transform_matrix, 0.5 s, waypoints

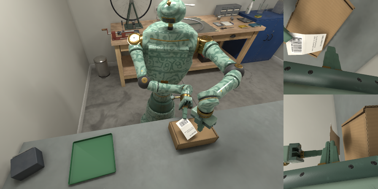R 506 124 149, 98 -9 -16, -17 -15 -97, 0. L 595 191 184, 11 11 -99, 73 66 15, 0. Base. Camera 994 -48 824, -69 -12 -72, -14 99 -3
right matrix: -0.058 -0.172 0.983 0.506 -0.984 -0.154 -0.085 0.124 0.166 -0.973 -0.161 0.149; gripper: 0.000
left matrix: -0.673 0.732 0.106 0.595 0.739 0.665 0.106 0.191 0.007 0.150 -0.989 0.184; gripper: 0.000
base: 0.000 0.000 0.000

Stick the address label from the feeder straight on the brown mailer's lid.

right matrix: -0.060 -0.172 0.983 0.507 -0.984 -0.157 -0.088 0.124 0.170 -0.972 -0.159 0.150
left matrix: -0.673 0.732 0.106 0.596 0.739 0.665 0.105 0.192 0.007 0.149 -0.989 0.184
base: -0.028 0.108 -0.168
